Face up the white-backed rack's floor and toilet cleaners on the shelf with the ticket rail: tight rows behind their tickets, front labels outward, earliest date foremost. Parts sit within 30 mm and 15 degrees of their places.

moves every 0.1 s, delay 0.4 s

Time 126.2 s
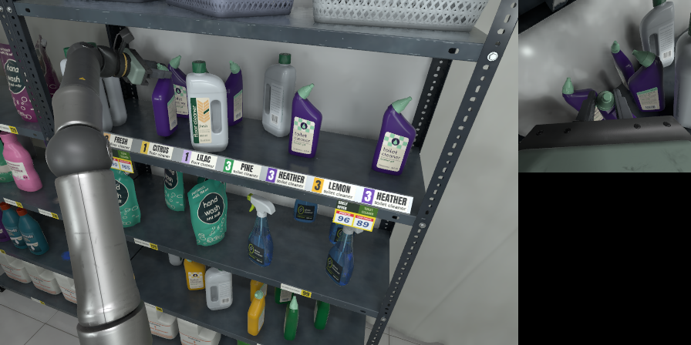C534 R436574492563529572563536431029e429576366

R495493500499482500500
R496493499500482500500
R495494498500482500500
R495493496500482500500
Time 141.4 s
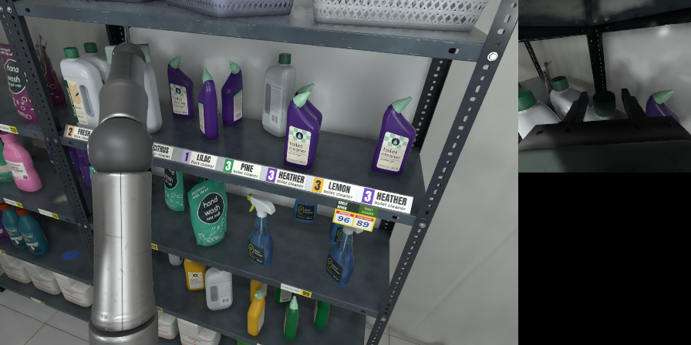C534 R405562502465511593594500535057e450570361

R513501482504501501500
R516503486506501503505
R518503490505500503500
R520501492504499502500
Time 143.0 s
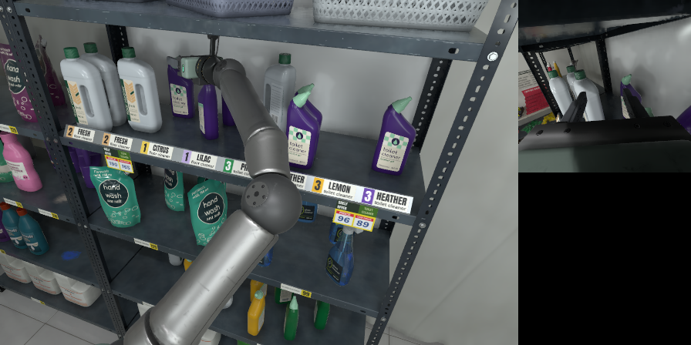C534 R451563480433506574574509566062e510589353

R530518499488492498500
R526517499490493498500
R519514500492495498500
R510508500495497498500
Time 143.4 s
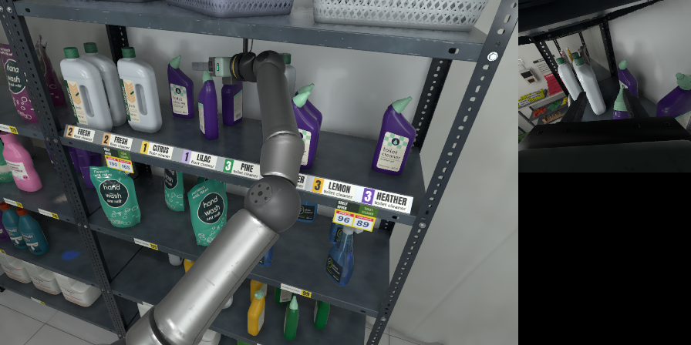C534 R467567479422518560563518576062e511595361

R503503500
R500501500500500500500
hold
hold
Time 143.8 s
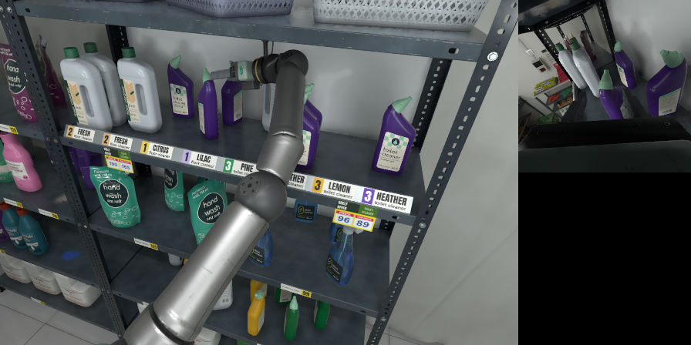C534 R477574479418529550556526578062e506599372

R492501506
R484502512
R478504516
R476506516
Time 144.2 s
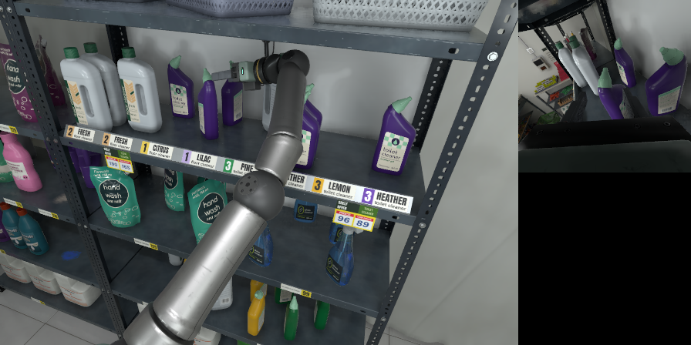C534 R477574479418529549556527578062e505600373

R478508514
R483508510
R491506505
R496504502
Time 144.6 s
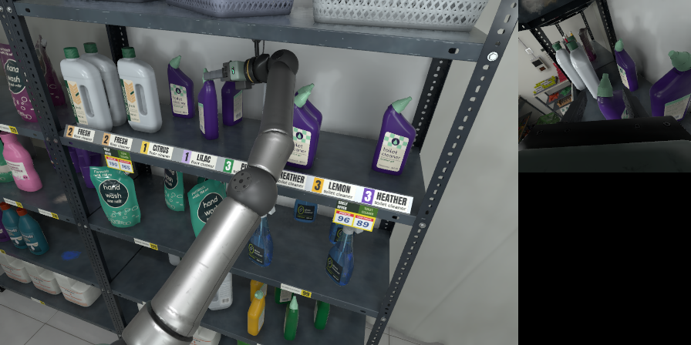C534 R469576484418529549556527579062e502600376

R499502500
hold
hold
R500500500500500500460
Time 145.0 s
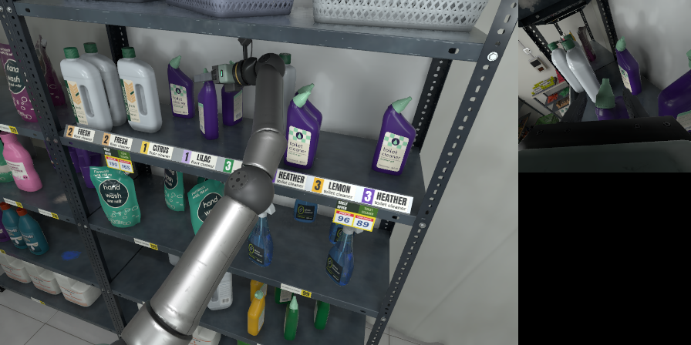C534 R463579488418529549556526578062e500601378

R500500500500500500460
R500500500500500500460
R500500500500500500470
R500499500
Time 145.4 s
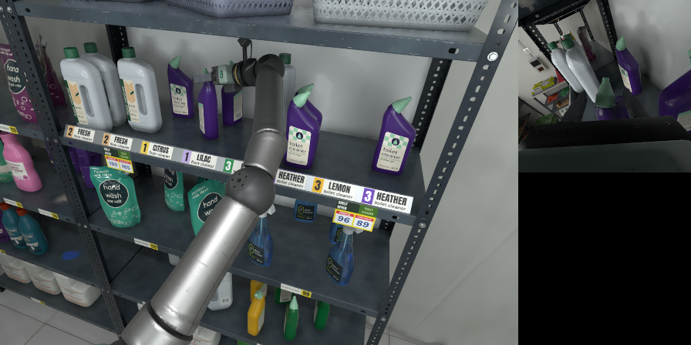C534 R463579487418529549556526578062e501601378

R500494500
R500489500
R499490499
R500495499
hold
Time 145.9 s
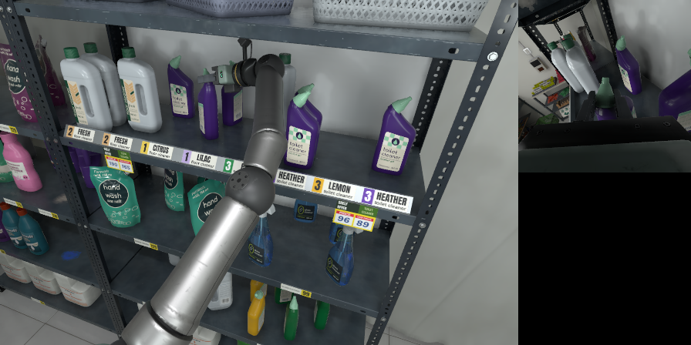C534 R463579487418529549556527578029e501601378

hold
hold
hold
R505496494501503501500
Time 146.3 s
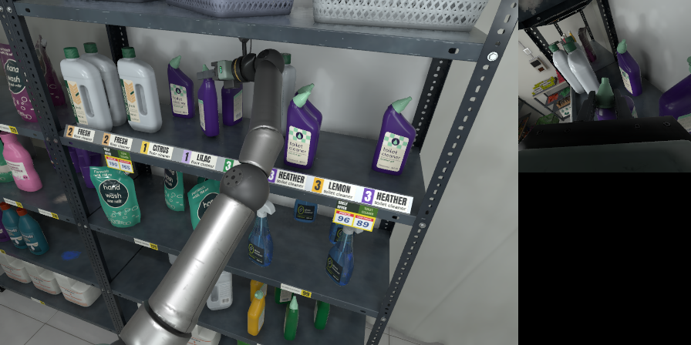C534 R463576487418530549556527578029e498600379

R511494487501506501500
R520491476500510500500
R524490470500513500500e527479444
R528489463500515500500e522478435
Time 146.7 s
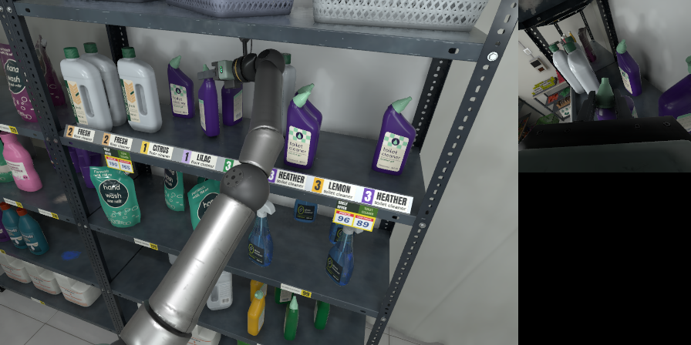C534 R463576488418530549556527578029e498600379

R531489460500517500500e513476432
R530489460500517500500
R529489461501516500500
R530489462500516500500
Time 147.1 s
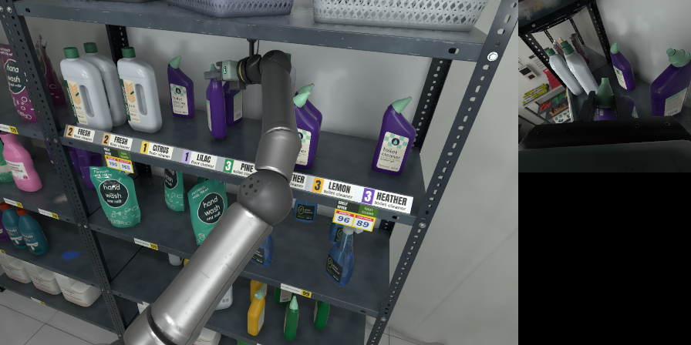C534 R471573479426529560567527569029e510593361

R531487461500516500500
R532486461500516500500
R534487460500517500500
R535488461500517500500
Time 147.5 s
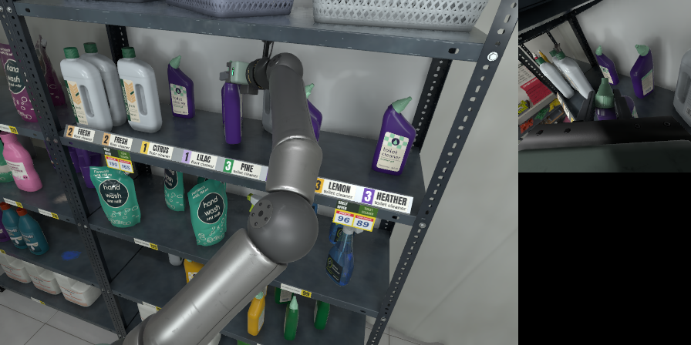C534 R485569462444529578583527549029e513583331

R536488463500516500500
R538490468501516500500
R540492474501516499500
R543495481500516499500
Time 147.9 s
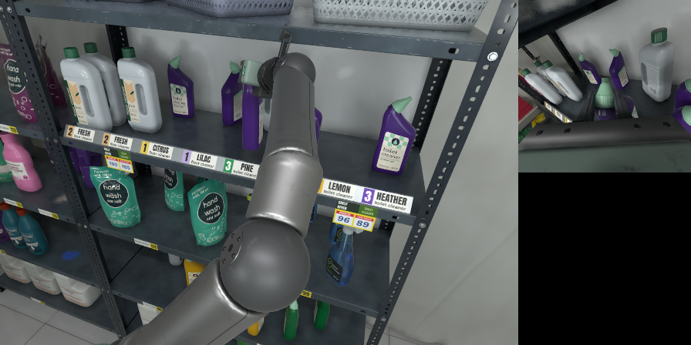C534 R500564445466529589593527526029e505575308

R546496487500517500500
R548498492501518500500
R548499495501518500500
R547501497500518500500
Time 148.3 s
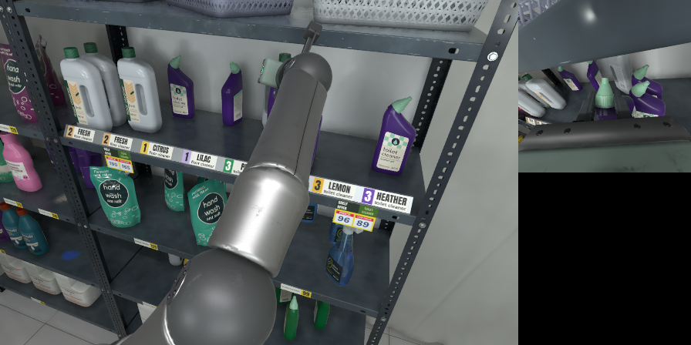C534 R517560431489530595596527502029e495572295

R544502498500519500500
R540501499500519499500
R536502499500518500500
R532502498499518500500
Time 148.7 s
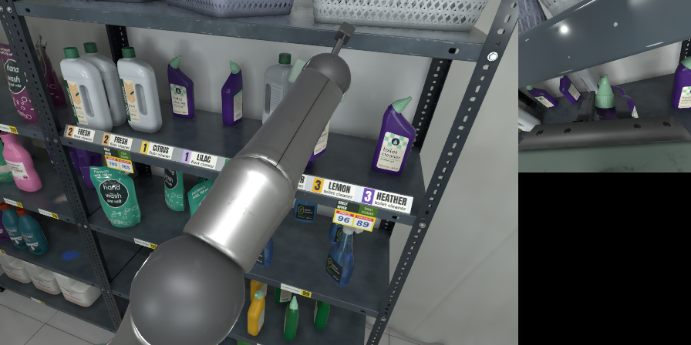C534 R538559428515529594593527477029e488568296

R528501498499519500500
R523501498499519500500
R519501496499519500500
R517503495500518499500
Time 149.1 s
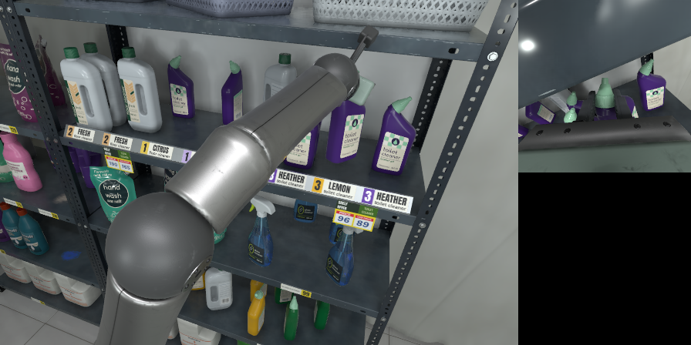C534 R557561428540530586583528452029e480563307

R515505496500518499500
R516508497500518499500
R517510498501517498500
R521514500501518498500
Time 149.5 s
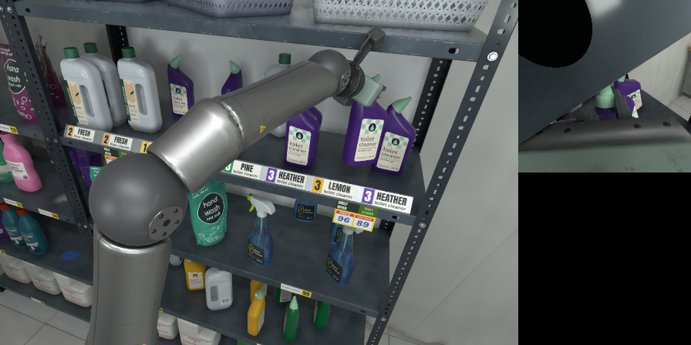C534 R568562427563532571566527430029e471561320

R524516503500518499500
R527517507501517499500
R527517508501515499500
R521515507500511499500e525513520
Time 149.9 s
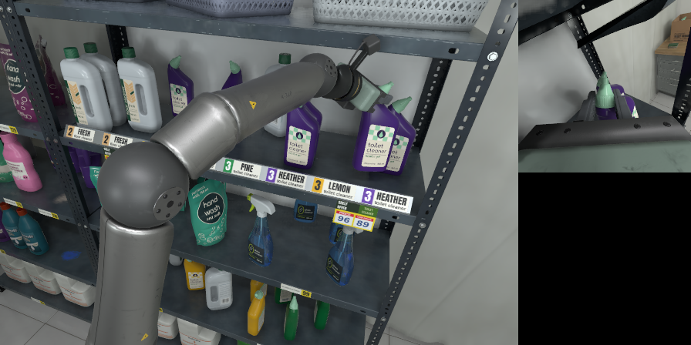C534 R576566426580531552545527415029e471561327

R514513505500507499500
R507509501500504500500
R501506500
hold
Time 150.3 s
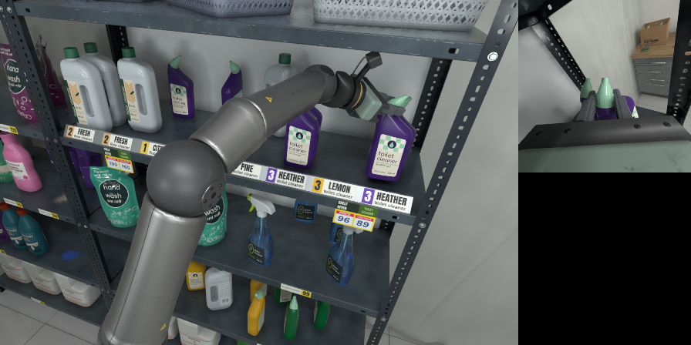C534 R588574428591530530522527406029e482566338

R499501500
hold
R500500500500500499500
hold
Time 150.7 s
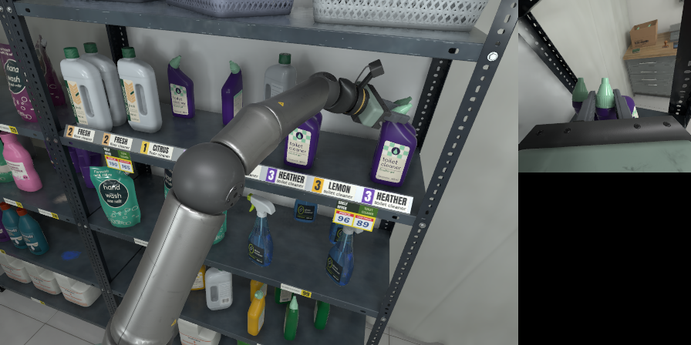C534 R592579430593530523515527405029e487569342

hold
R500499500500500500500
hold
hold
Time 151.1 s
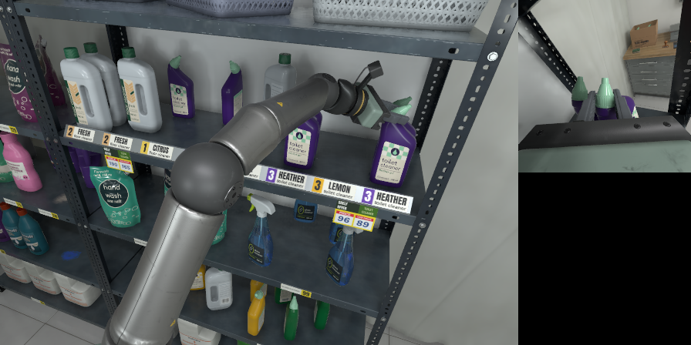C534 R591579430593530523515527405029e487569341

hold
hold
hold
hold
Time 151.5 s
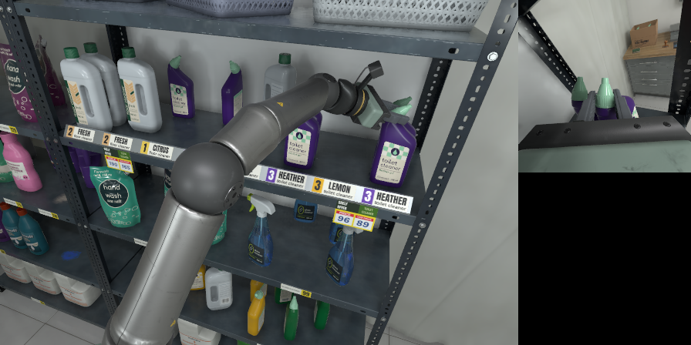C534 R591579430593530523515527405029e487569341

hold
R500499500500500500522
R500500500
hold
hold
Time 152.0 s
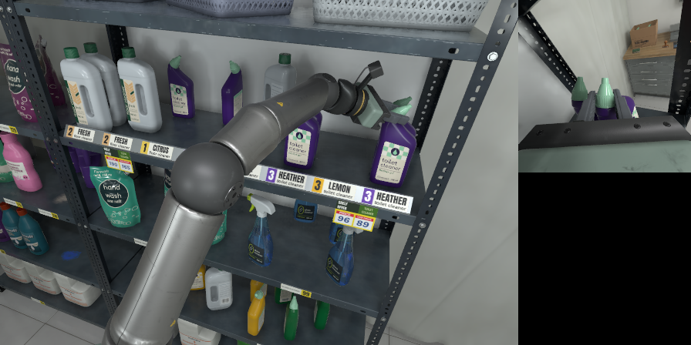C534 R591579430593530523515527405029e487569341

hold
R500499500
R501497499
R498496498
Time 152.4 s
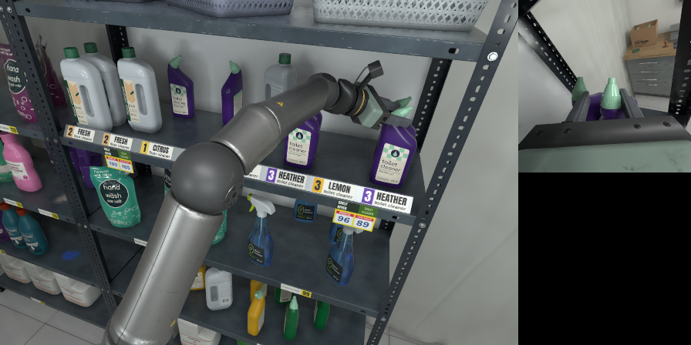C534 R591579430593530523515527405051e487569341

R491495497500500499500
R484495497
R481494496
R479493497
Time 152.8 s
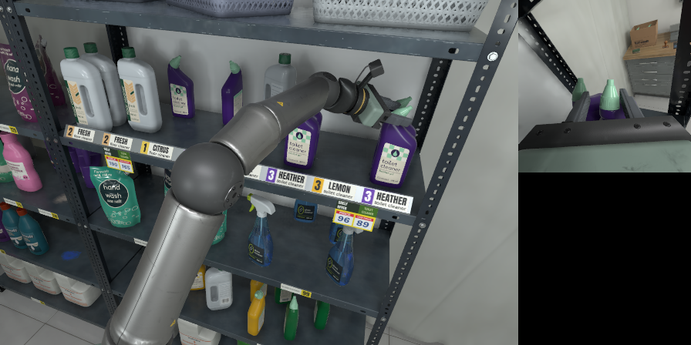C534 R592578429593530523515527405051e487569341

R476490500499499500511
R474486508499496498500
R475483516499494496500
R479484518498494496500
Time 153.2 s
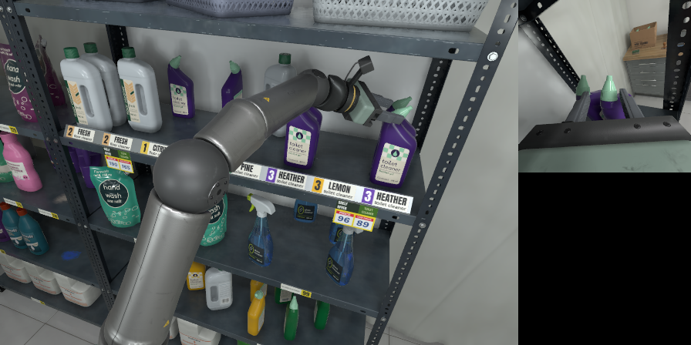C534 R585576428593529523515527405051e482566339

R485487515498495496500
R492492509
R497497504500499499500
hold
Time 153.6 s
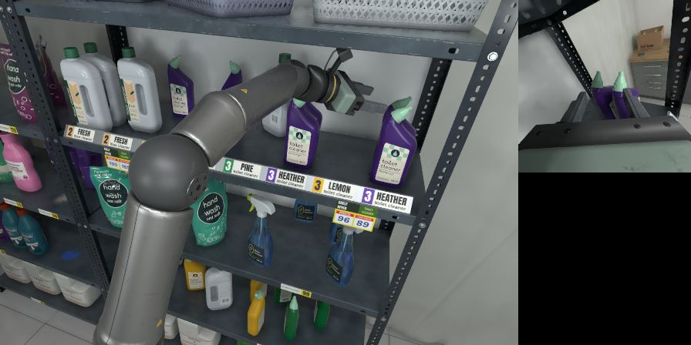C534 R573569432592525529523525406062e475564337

hold
hold
B500504500
B500516500
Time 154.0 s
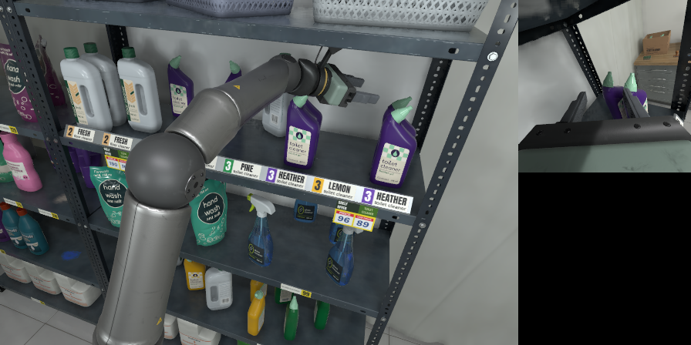C534 R570566435592523532527523406062e474564337

B500530500
B500543500
B500552500
B500556500
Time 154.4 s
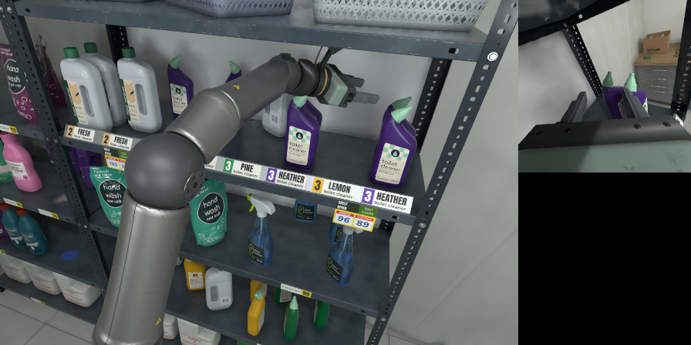C534 R569566435592523532527523406062e473563337

B500555500
B500550500
B500541500
B500528500
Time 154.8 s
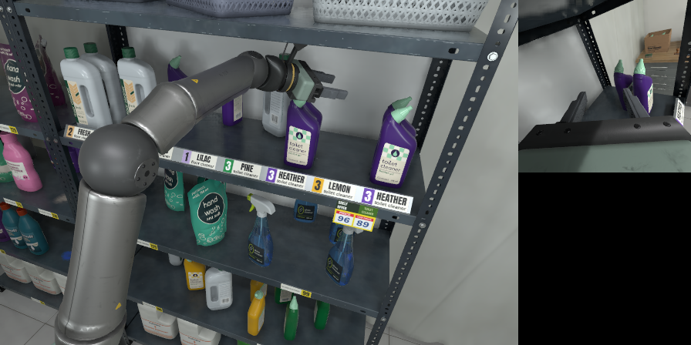C534 R550566442592523532527523406062e457563343

R502501499 B500513500
hold
hold
hold
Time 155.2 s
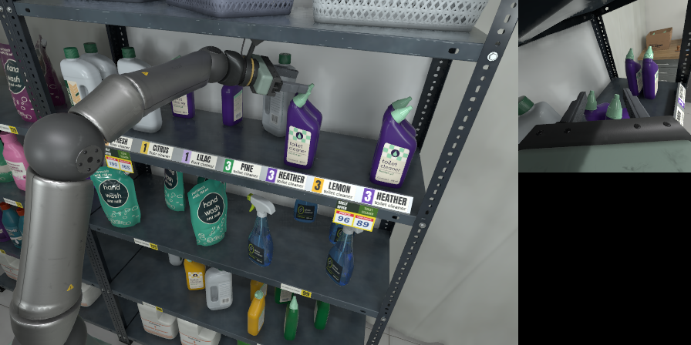C534 R529566449592523532527523406062e436563350

hold
hold
R497498509499497498500
R493497519498494497500
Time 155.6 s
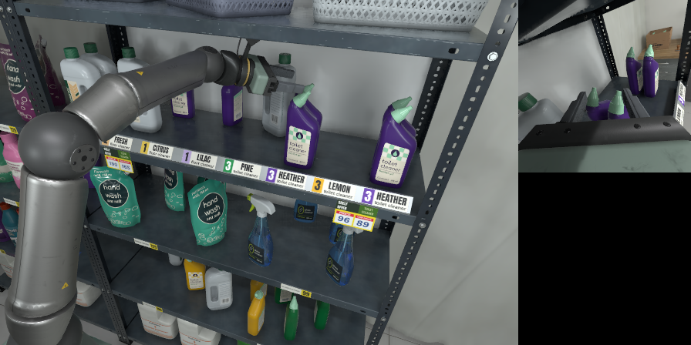C534 R529566449592523532527523406062e432563351

R490496530498491495500
R488495537497489493500
R486496544497487491500
R485496548497486489500
R484497546496486489500
